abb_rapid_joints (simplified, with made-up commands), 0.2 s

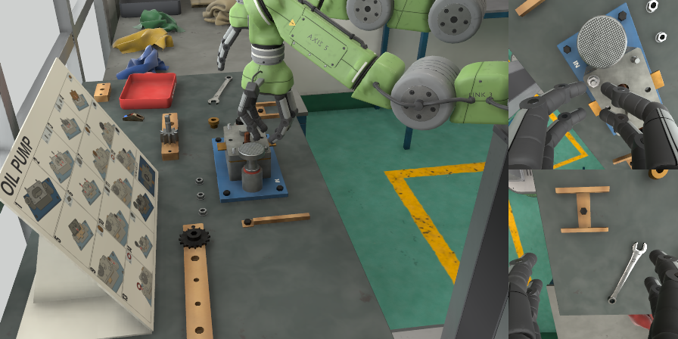R joints 33 -13 91 33 122 145 89, 445 -432 111, 0 0 -100, 100 1 0, 126, tips 18 -74 147, 18 74 146, -18 74 147, -18 -75 147. L joints -37 1 65 51 71 -160 -103, 451 -78 101, 0 0 -100, 87 -49 0, 16, tips 18 16 146, 18 -16 147, -18 -16 147, -18 16 146. Torso joints 824. Base. Camera 584 834 606, -10 -84 -54, -99 12 -2
T_ROB_R: MoveAbsJ [32.7,-13.1,91.2,33.1,122.4,144.7,89.2], v10, fine, tool0;
T_ROB_R: g_MoveTo 126.1;
T_ROB_R: Set_thumb [18.4,-74.1,146.8];
T_ROB_R: Set_index [18.4,73.9,146.5];
T_ROB_R: Set_middle [-18.4,73.6,146.6];
T_ROB_R: Set_ring [-18.4,-74.5,146.8];
T_ROB_L: MoveAbsJ [-36.6,0.9,65.1,51.1,70.5,-159.8,-102.5], v10, fine, tool0;
T_ROB_L: g_MoveTo 15.8;
T_ROB_L: Set_thumb [18.3,15.8,146.4];
T_ROB_L: Set_index [18.4,-15.9,146.6];
T_ROB_L: Set_middle [-18.4,-15.8,146.6];
T_ROB_L: Set_ring [-18.4,15.9,146.2];
Set_torso [824.0];
Set_base [0.0,0.0,0.0];

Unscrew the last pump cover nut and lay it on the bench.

T_ROB_R: MoveAbsJ [32.7,-13.0,91.2,33.0,122.4,144.6,89.2], v10, fine, tool0;
T_ROB_R: Set_thumb [18.4,-74.3,146.0];
T_ROB_R: Set_index [18.4,73.5,146.7];
T_ROB_R: Set_middle [-18.4,74.5,146.9];
T_ROB_R: Set_ring [-18.4,-74.4,146.9];
T_ROB_L: MoveAbsJ [-36.7,1.3,63.6,52.0,69.8,-159.0,-103.1], v30, fine, tool0;
T_ROB_L: g_MoveTo 15.9;
T_ROB_L: Set_thumb [18.3,15.9,146.2];
T_ROB_L: Set_middle [-18.4,-16.3,146.2];
T_ROB_L: Set_ring [-18.4,16.2,146.3];
Set_base [0.1,0.1,0.0];
